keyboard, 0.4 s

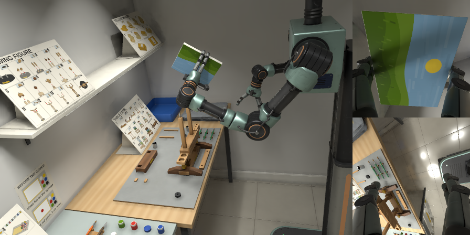R 333 755 1605, -25 96 14, 78 28 -56, 126, tips 0 -76 145, 12 74 147, -12 74 147. L 48 381 1343, 32 -26 91, -49 77 40, 126, tips 0 83 141, 12 -81 142, -12 -81 142. Base. Camera 992, -6 42 90, 99 15 0

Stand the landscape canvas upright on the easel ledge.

R> a15 r44 s25 k11 e7 l5 x21 thumb 0 15 0 index 0 -13 -1 middle 0 -15 -1 L> a23 f13 s13 i5 e2 l13
